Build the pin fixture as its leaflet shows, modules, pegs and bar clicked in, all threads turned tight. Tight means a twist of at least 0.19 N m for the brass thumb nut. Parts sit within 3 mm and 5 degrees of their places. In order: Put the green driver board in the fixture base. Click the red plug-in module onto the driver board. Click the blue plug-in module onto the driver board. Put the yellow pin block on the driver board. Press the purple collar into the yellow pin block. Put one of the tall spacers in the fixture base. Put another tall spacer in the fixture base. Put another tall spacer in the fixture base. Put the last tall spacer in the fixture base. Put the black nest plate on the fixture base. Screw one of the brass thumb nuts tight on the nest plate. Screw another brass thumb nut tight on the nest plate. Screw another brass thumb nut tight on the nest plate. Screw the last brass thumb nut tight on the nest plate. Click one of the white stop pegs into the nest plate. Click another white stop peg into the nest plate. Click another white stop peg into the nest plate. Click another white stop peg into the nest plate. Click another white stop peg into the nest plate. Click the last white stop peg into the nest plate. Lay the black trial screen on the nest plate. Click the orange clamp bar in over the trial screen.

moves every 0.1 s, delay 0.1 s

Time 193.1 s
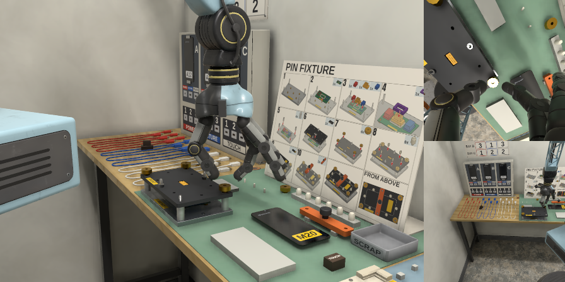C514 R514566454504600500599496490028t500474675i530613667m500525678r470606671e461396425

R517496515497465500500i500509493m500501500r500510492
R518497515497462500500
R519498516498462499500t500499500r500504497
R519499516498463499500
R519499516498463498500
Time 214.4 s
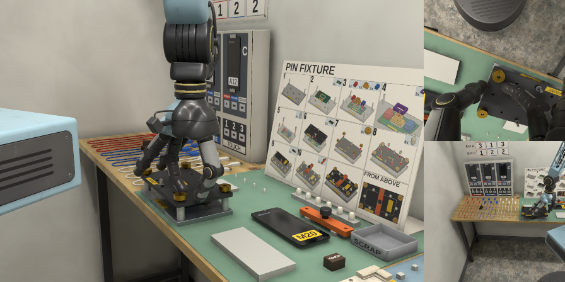C514 R496572444499600500427500569026t500474675i530625657m500524678r470625657e483394404

R496501487502500502500m500502500
R498501487504500505500t500501500e516500481
R499501490505501506500m500501500e523502476
R501501493506501507500t500503500e528504471
R502500495505500506500e524504475
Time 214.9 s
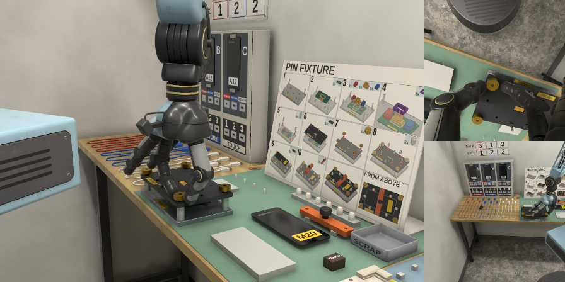C514 R491572442495600505428493569027t500473676i530625657m500523678r470625657e486394399

R501500497503500503500t500501500e513503486
hold
hold
hold
hold
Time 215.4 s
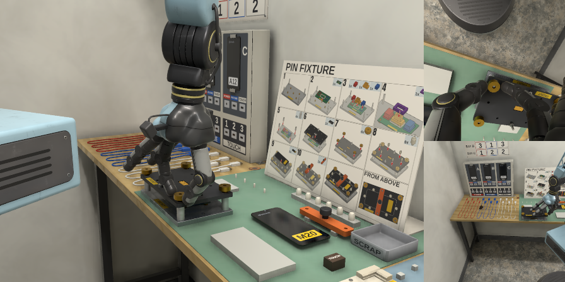C514 R491572441490599509428486569025t500475676i530625657m500524678r470625657e492395393

Rt500501500m500498500
Rt500505500m500495500
Rm500495500
Rm500495500
Rt500506498i500498502m500489496r500499501
R500501500t500519491i500493506m500470485r500496504
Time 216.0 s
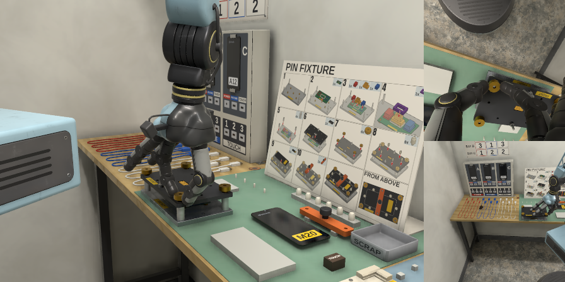C514 R491572441490599509429486569020t500477676i530625657m500521679r470625657e492395393

Rt500531484i500493506m500454472r500493506
R500500500t500532483i500492506m500453470r500491507
Rt500533483i500492506m500451469r500491507
Ri500492506m500450468r500494505
Ri500492505r500497502
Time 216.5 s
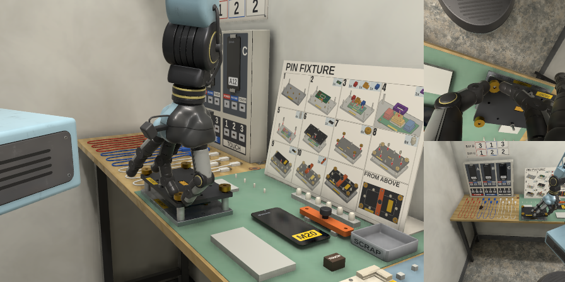C514 R491572441490599509429486569016t500480675i530614665m500519677r470611669e492395393

Ri500492505
R500499500500501500500i500492505r500498501
R500500500500508500500t500533483i500492505r500497502
R499500500500515500500i500492505r500496502
R499499500500518500500
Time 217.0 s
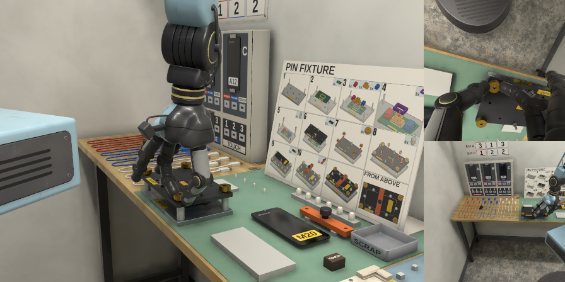C514 R491572441491599510434487574016t500480675i530602673m500519677r470607671e492395394

R500500500501519500500
R500500500500520500500i500499500r500496502
R499499500500520500500r500495503
R499500500500520500500
R500500500500518500500i500498501r500496502
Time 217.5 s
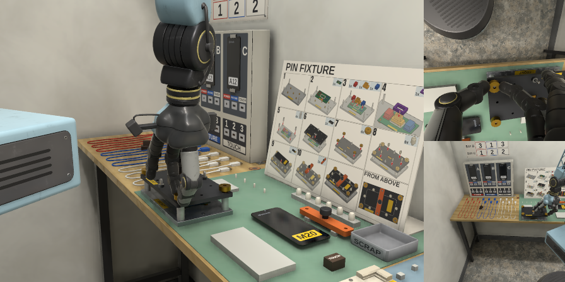C514 R491572441495599513464486592016t500480675i530598675m500519677r470601674e486393397

R500500500500512500500i500497501r500499500
hold
Rr500499500
Rr500497501
R500500500500502500500
R500500500500508500500
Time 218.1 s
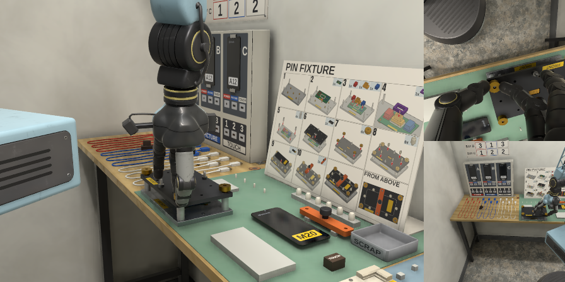C514 R491572441497599513477486596016t500480675i530596676m500519677r470597675e483393400

R500499500500514500500
R500499500500518500500
R500500500500518500500
R500500500500518500500
R500500500500517500500
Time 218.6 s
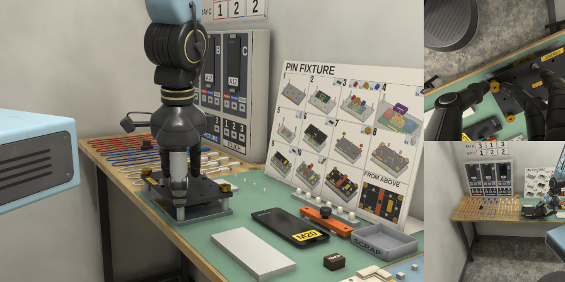C514 R491572441500599514496486599016t500480675i530595676m500519677r470596676e480392402

R500500500500512500500
hold
hold
R500499500t500525488m500460478r500499500
Rt500509497m500485495
R500499500t500499500m500500501r500501500
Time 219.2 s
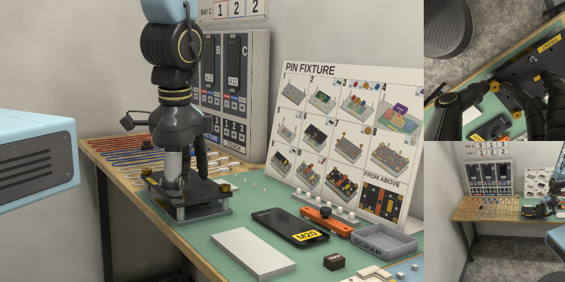C514 R491572441502599513514487598017t500480675i530595676m500519678r470595676e477391405

Rm500501500r500501500
hold
R500499500t500500499m500500499
R500496500t500498499m500501499
R499492500t500495500i500510495m500504499r500509495
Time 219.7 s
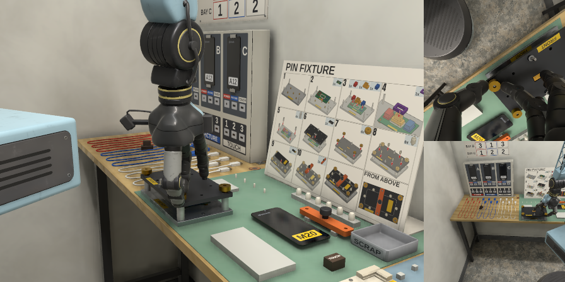C514 R491572441502599513515487598022t500477675i530595676m500522678r470596676e477391404

R499489500t500494501i500517491r500517490
R500487500t500496501i500517490r500517490
R501485500i500516489r500516489
R500485500i500514490r500512491
R500488500r500510492
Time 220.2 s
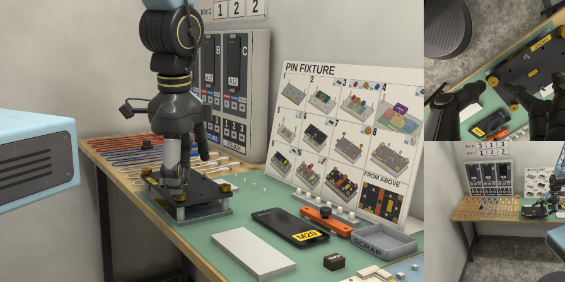C514 R491566441502599513515486598031t500472676i530611667m500526678r470612667e472387399

R500492500i500506495r500507495
hold
R500499500
Ri500501499
hold
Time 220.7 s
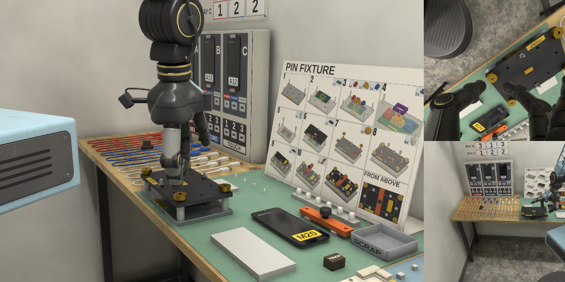C514 R491562441502599513515486598031t500472676i530624658m500526678r470625657e469385396

Rm500501501
Rt500491504m500509504
Rt500470507m500530506
Rt500450504m500549503
Rt500445497m500553497
Rm500537494
Rt500478494
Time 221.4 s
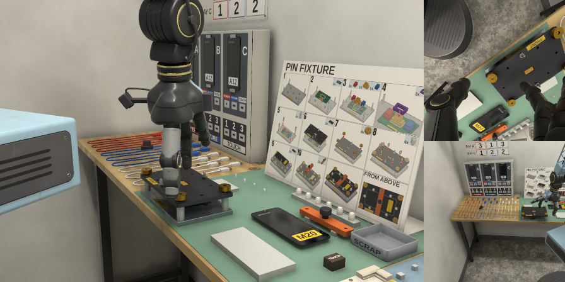C514 R491562441502599513515486598120t500430682i530625657m500572683r470625657e469385396

hold
Rt500495498
R501500500t500499499m500499500
R504500500500499500500t500504499m500495500
R509500500500497500500t500508500m500492500
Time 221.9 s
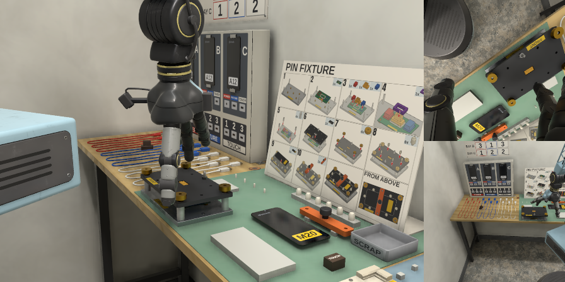C514 R491562441502599513515486598153t500408676i530625657m500590678r470625657e469385396

R514500500500495499500t500510499m500490499
R518500499499493499500t500510499m500490499
R520500500499493499500t500509499m500490499
R521500500499493499500t500507500m500490500
R520500500499493499500t500506500m500490500
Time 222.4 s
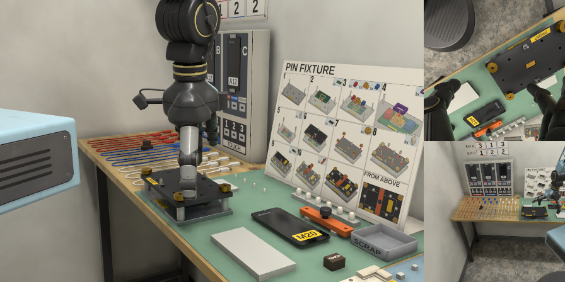C514 R499562441502599513505487599130t500422676i530625657m500575678r470625657e474386395

R520499500500493498500t500506500m500489500
R520500500500493498500t500507499m500489500
R520500500500493499500t500508499m500489500
R520500500499493499500t500508500m500489500
R521499499499493499500t500508500m500488500
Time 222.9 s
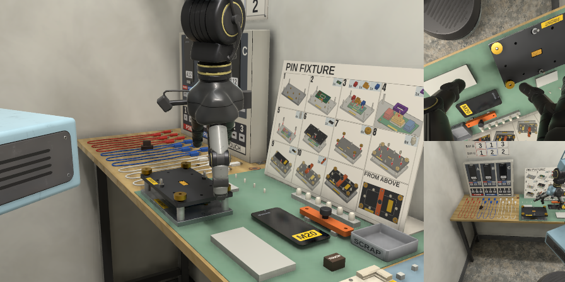C514 R510562441502599512491488599104t500431676i530625657m500559678r470625657e480388392

R519500499500493499500t500509500m500488495
R520500500500493498500t500509500m500488490
R520500500500493498500t500510500m500489486
R520500500500492498500t500509500m500490487
R520500499500493499500t500509499m500490492
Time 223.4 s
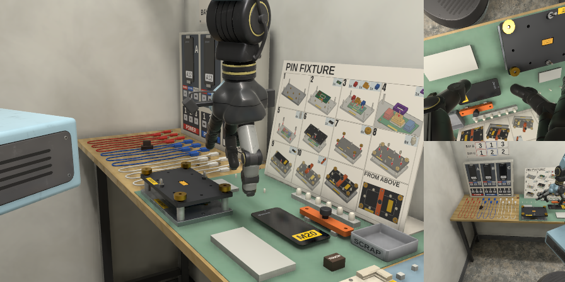C514 R521562440503599511478490597073t500443676i530625657m500539668r470625657e486390390

R520500500500493499500t500510493m500490496
R520500501500493498500t500511489m500491499
R520500500499493498500t500511485m500490500
R520500499499493499500t500510487m500495500
R520500500500493499500t500510492m500495500
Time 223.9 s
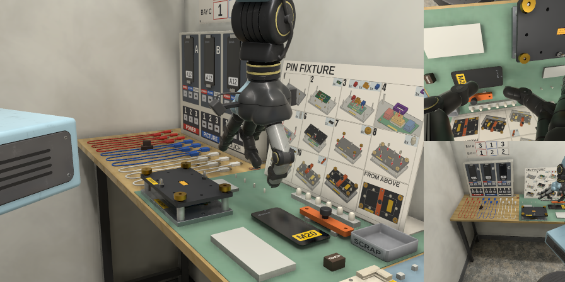C514 R532562440504599511464491593042t500460666i530625657m500525660r470625657e492393387

R520500499500493498500t500508497m500495500
R520499500500493498500t500506500
R520500500500493499500t500505501
R520500499501493499500t500506501
R520500499501493498500t500505500
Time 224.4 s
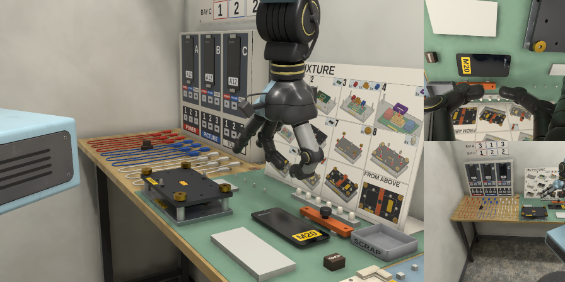C514 R542562440505599511452492587024t500471658i530625657m500518660r470625657e498396384

R520499500500493498500t500505500
R520500500500492498500t500505500
R520501500500492498500t500502500
R519501499500493499500t500502498i500498502m500495497r500499501
R520501500501493499500t500501500i500501500m500500499r500500499
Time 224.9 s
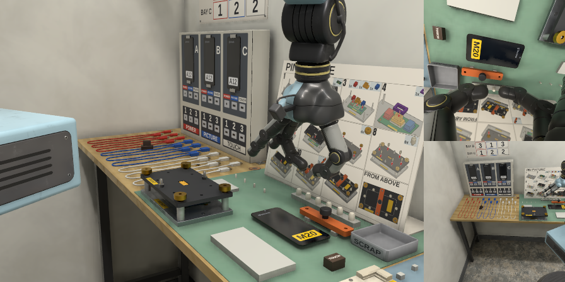C514 R552562440506599512441493580017t500477658i530625657m500517660r470625657e504400380

R520502500501493499500t500501499i500499500m500499499
R520503500500493498500t500502500i500500499m500503501r500501499
R519505500500493498500t500502500i500501499m500502501r500503497
R519506500501493498500i500505496r500503497
R518508499501493499500i500505496r500504496
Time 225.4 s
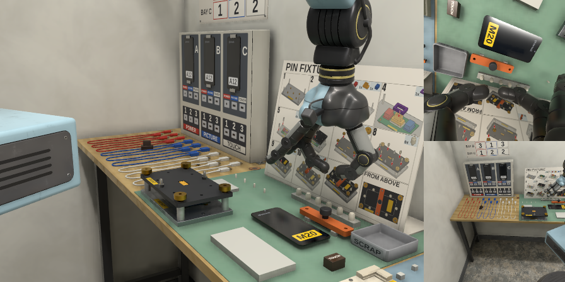C514 R564563439506599513429495570015t500479658i530620661m500517659r470622660e511405376

R517510500501493499500
R515513500501493498500
R512515499501493498500
R508517500501493498500
R505518500500493499500
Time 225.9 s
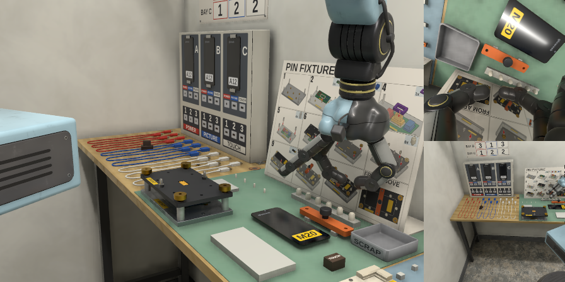C514 R573570439506599516420496560014t500480658i530624658m500517660r470621660e519412373

R501515500500496499500
R500509500
R499504500
R500502500500500500500
hold
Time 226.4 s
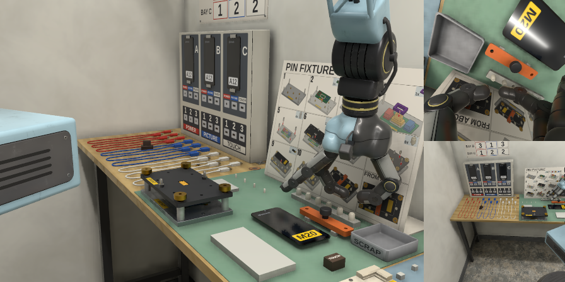C514 R574576439507598516416497555014t500480658i530623658m500517660r470621660e523416374

hold
R500507500
R500514499
R500517499
R500514500
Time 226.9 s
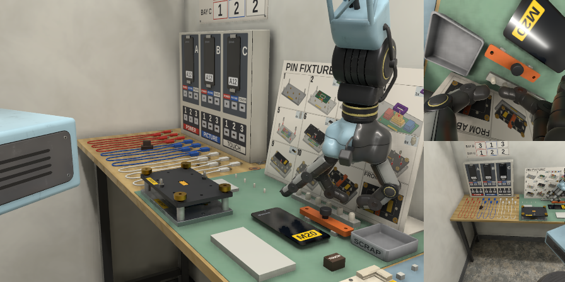C514 R574579439506598516416496555014t500480658i530623658m500517660r470621660e525419375

R499510500
R500505500
hold
R500500500
hold
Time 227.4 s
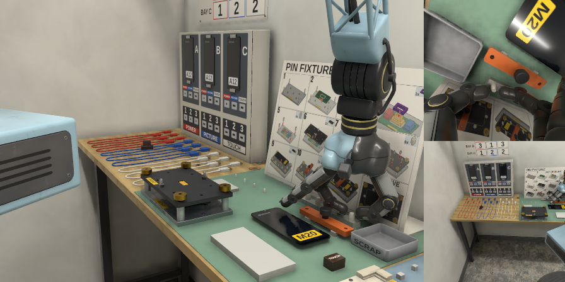C514 R574584439506598516416496555014t500480658i530623658m500517660r470621660e526421376

hold
Rt500502500m500499500r500504497
Rt500505500m500495500
hold
Rt500504500m500495500
Rt500504500m500495500
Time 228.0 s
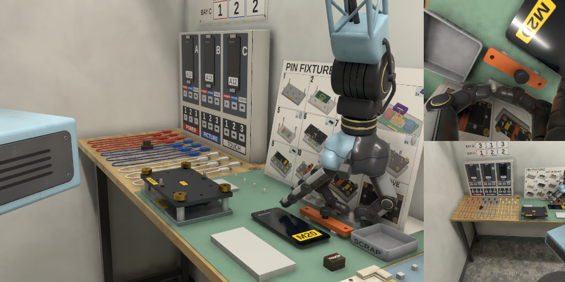C514 R574584439506598516416496555006t500484658i530623658m500513660r470624657e526421377

Rm500495500
Rt500501499i500500499m500496498r500499501
Rt500503497i500497503m500492495r500494505
R500500500t500506495i500493506m500489492r500493506
R500495500t500506496i500492506r500493506
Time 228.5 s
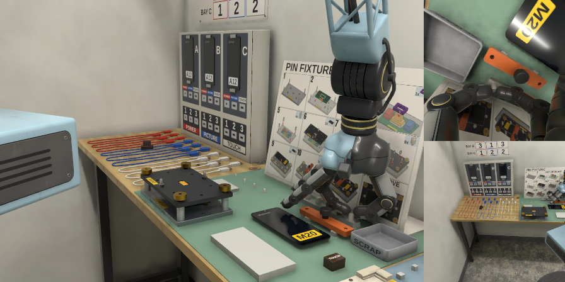C514 R574584439506598516416496555004t500484658i530620661m500512660r470622660e526421376

R499487500t500508496i500491507m500488494r500492506
R495470502i500493505r500492506e485480495
R489457506i500493505r500492506e477471494
R476458512i500496502m500488493r500492505e473469499
R465469517i500497502r500492505e472473507
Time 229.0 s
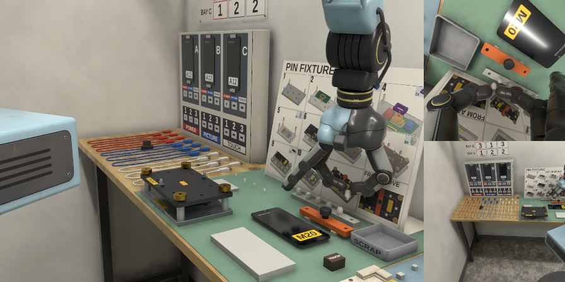C514 R570570441507598516416497555004t500484658i530609670m500512661r470611668e520413374

R457482522500499501500e474479515
R454490524i500495503r500495503e476484520
R453496524i500497502r500496502e478487523
R452499524
R452500524500499500500i500499500r500497501
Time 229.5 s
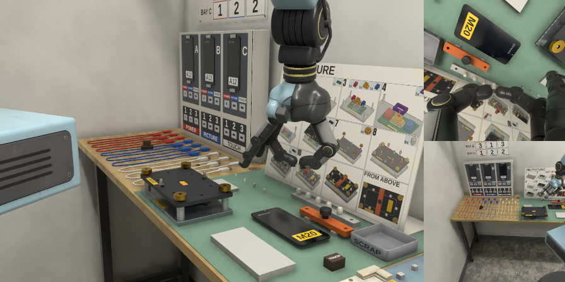C514 R549563452506598517416496554004t500484658i530604672m500512660r470602673e506402383

R453500524i500500499r500497501
R452500524499499501500i500499500r500497501
R452500524i500496502r500496502
R453500524500499500500i500494503
R452500523
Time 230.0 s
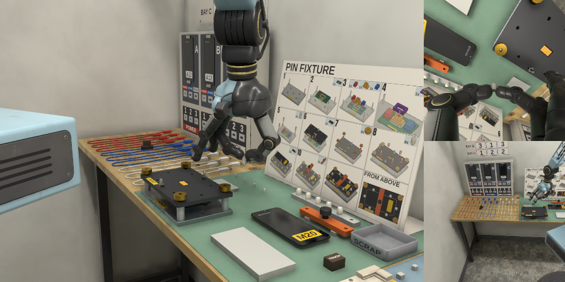C514 R521563466506599516415496553004t500484658i530602673m500512660r470596676e493397397

R452500524
R452500524i500497501r500499500
R453501524500499501500
R453503523
R455509522500499500500
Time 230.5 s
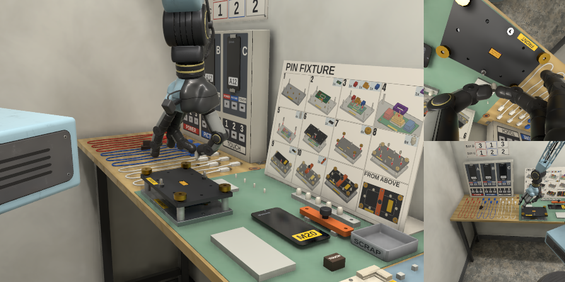C514 R496563479506598516415496552004t500484658i530596676m500512660r470594677e478395411

R459515520
R474516513
R490513505
R499507501
R500503500
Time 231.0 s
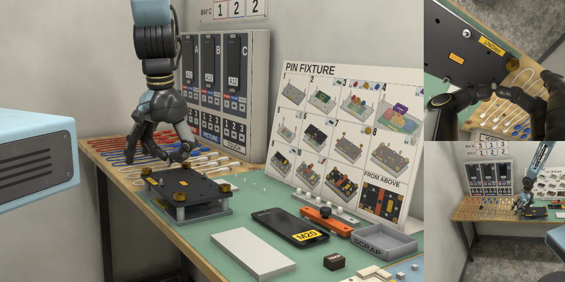C514 R481570487506599516414496552004t500484658i530596676m500512661r470594676e467398424

hold
hold
hold
hold
R499502498500501497500t500509494m500486491r500501499
R497504497500501494500t500514491i500501499m500479486r500503499
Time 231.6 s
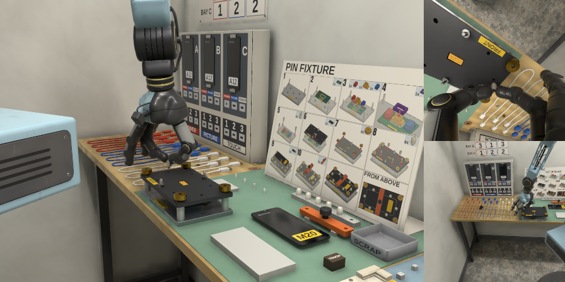C514 R481570487506598517414496552004t500484658i530596676m500512661r470594676e467399424

R496504498t500515490m500477484r500502499
R499503499500500498500t500516490i500499500r500501500
R502502499i500499501r500498501
hold
Rm500476484
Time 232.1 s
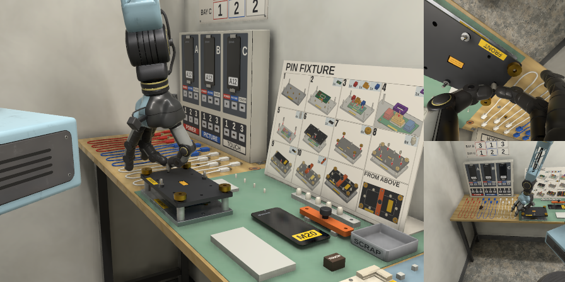C514 R481572486511598517415501552004t500485659i530595676m500512660r470596676e458399429

hold
hold
R499501500499500498500
R499502500498501497500
R499503500
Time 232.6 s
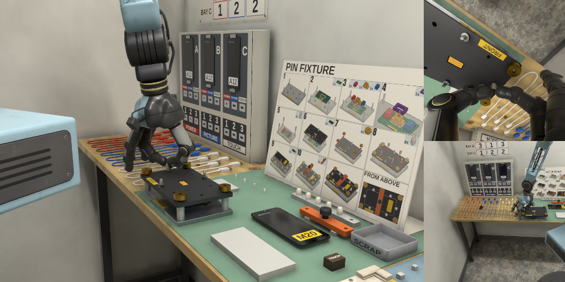C514 R481572486512598516415501552004t500485659i530595676m500512660r470595676e456399430

R500504500
R500505500
R500506500
R500507500
R500508500
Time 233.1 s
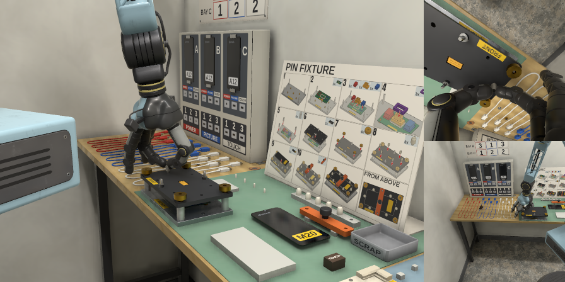C514 R481573486514598515415504553004t500485659i530595676m500512660r470595676e454400432

R500509500
R500509500
R500508499
hold
hold
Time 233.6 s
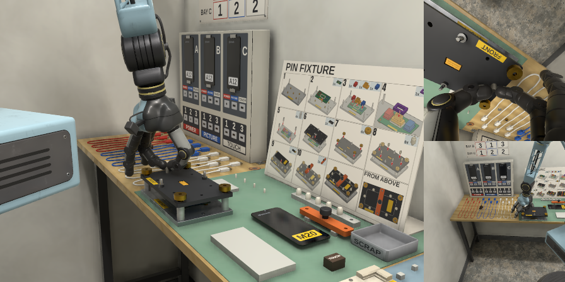C514 R481575486514598515415504553004t500485658i530595676m500512660r470595676e453401433

R500504499t500509495m500486493
R500501499t500501500m500498500
R500500499t500499500m500501500
hold
Rt500498500m500502500
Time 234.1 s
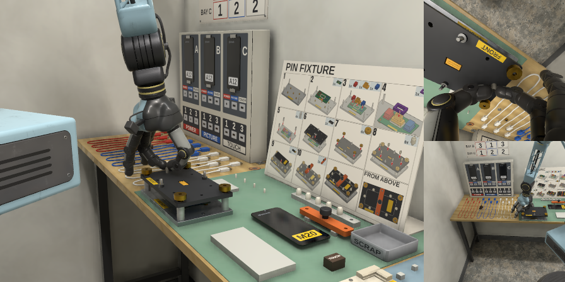C514 R480574486514598515415504553005t500484659i530595676m500512660r470595676e453400433

Rt500498500m500502500
Rt500495500i500504498m500505500r500504498
Rt500497500i500516491r500516491
R500496500t500498499i500520489r500520489
R500492500i500519488r500519488
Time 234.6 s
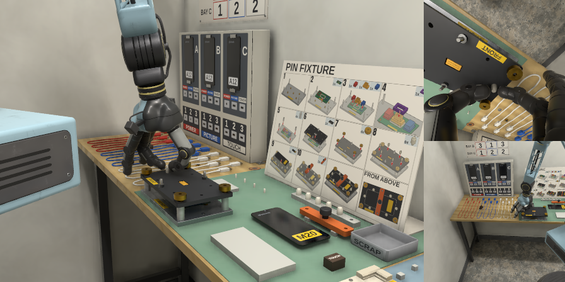C514 R480574486514598515415504553014t500480659i530604672m500517660r470604672e454400433

R500488500i500514489r500514489
R502486499i500506495r500509492
R513486495r500507494
R526488489i500505496
R539492484500500501500i500505496e531496479
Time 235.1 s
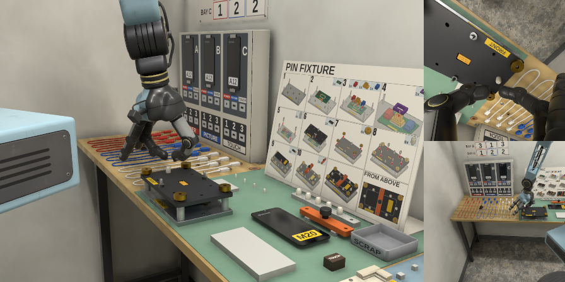C514 R484568484514598515415504553014t500480658i530619662m500518660r470623658e455396427

R546496480500500502500i500505496e533498480
R548499479i500504496e531500483
R548500479501501501500e530502484
R548500479501501501500e528503484
R547500479e528504483
